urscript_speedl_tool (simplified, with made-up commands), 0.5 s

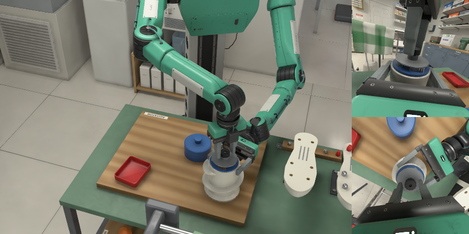R 149 986 1003, 1 100 0, 91 -1 41, 42. L 151 1042 1007, -63 0 -78, -78 0 63, 99. Base. Camera 1184, 0 64 77, 100 1 0

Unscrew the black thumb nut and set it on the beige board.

right: speedl(in_tool([0.000, 0.001, 0.000, 0.00, -0.02, 2.17]), a=5)
right: rq_move(157)
left: speedl(in_tool([0.000, 0.000, 0.000, 0.00, 0.00, 0.00]), a=5)
left: rq_move(70)
set_base([0.000, 0.000, 0.000])
